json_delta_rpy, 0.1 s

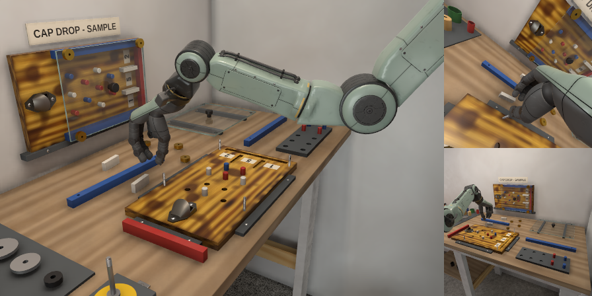R 445 578 95, 0 -1 -100, 78 63 -1, 23, tips 20 35 148, 31 77 150, 9 77 149, -14 49 79. Base. Camera -375 684 455, 87 -30 -39, -32 -95 0

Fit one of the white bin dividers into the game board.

{"arm": {"position": {"x": 8.4, "y": 8.8, "z": -5.3}, "rotation": {"roll": -0.2, "pitch": 0.2, "yaw": 2.3}}}
